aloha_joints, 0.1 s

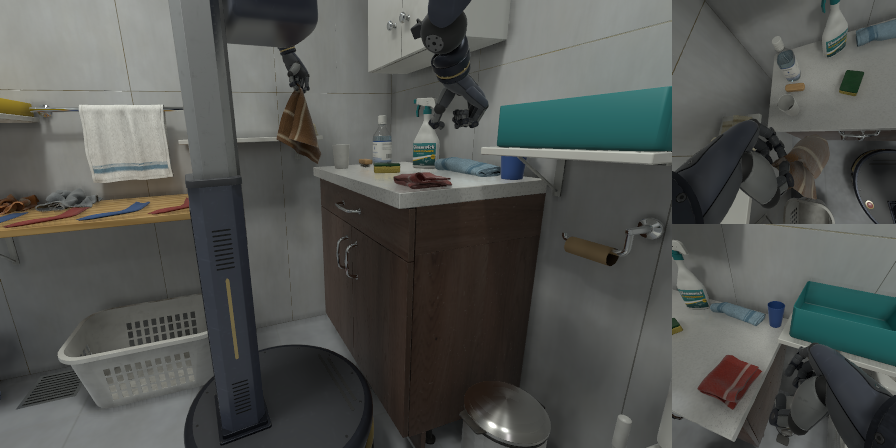R joints 49 80 -103 128 -13 -29 125, 365 -227 1002, 4 50 -87, 100 -8 0, 16, tips 17 25 107, 17 68 108, 7 44 74, -10 40 66, -22 39 59. L joints 23 134 -63 139 79 -26 57, 243 441 1155, -26 -21 -94, -85 -42 33, 0, tips 18 -38 106, 20 -54 106, 7 -45 62, -10 -43 56, -22 -42 51. Torso joints 901. Base. Camera -162 -812 1000, 38 89 -26, 91 -41 -3
[0.397, 2.343, -1.104, 2.430, 1.386, -0.448, 1.000, 0.00, 0.018, -0.038, 0.106, 0.020, -0.054, 0.106, 0.007, -0.045, 0.062, -0.010, -0.043, 0.056, -0.022, -0.042, 0.051, 0.856, 1.390, -1.789, 2.236, -0.230, -0.497, 2.175, 0.17, 0.017, 0.025, 0.107, 0.017, 0.068, 0.108, 0.007, 0.044, 0.074, -0.010, 0.040, 0.066, -0.022, 0.039, 0.059, 0.901, 0.000, 0.000, 0.000]

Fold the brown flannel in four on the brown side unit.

[0.484, 2.358, -1.006, 2.384, 1.743, -0.566, 0.658, 0.01, 0.019, -0.048, 0.100, 0.021, -0.046, 0.103, 0.007, -0.045, 0.063, -0.010, -0.042, 0.056, -0.022, -0.042, 0.051, 0.856, 1.389, -1.790, 2.239, -0.229, -0.502, 2.173, 0.17, 0.018, 0.025, 0.106, 0.017, 0.068, 0.107, 0.007, 0.044, 0.073, -0.010, 0.041, 0.066, -0.021, 0.039, 0.059, 0.901, 0.000, 0.000, 0.000]
